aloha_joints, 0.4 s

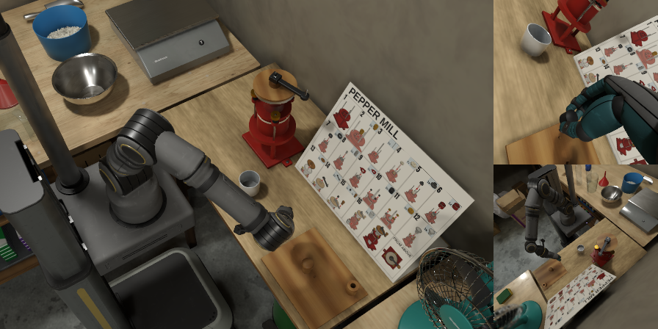R joints 80 22 19 107 35 61 -116, 317 -283 91, 0 0 -100, 83 56 0, 12, tips 12 25 105, 17 51 105, 3 48 105. Torso joints 571. Base. Camera -64 -731 1183, 31 49 -81, 84 -53 0
[1.392, 0.391, 0.329, 1.862, 0.605, 1.062, -2.017, 0.15, 0.012, 0.025, 0.105, 0.017, 0.051, 0.105, 0.003, 0.048, 0.105, 0.571, 0.000, 0.000, 0.000]

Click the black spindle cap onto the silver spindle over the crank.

[1.256, 0.244, 0.422, 1.793, 0.589, 1.205, -1.842, 0.00, 0.013, 0.039, 0.100, 0.017, 0.041, 0.101, 0.003, 0.043, 0.103, 0.571, 0.000, 0.000, 0.000]
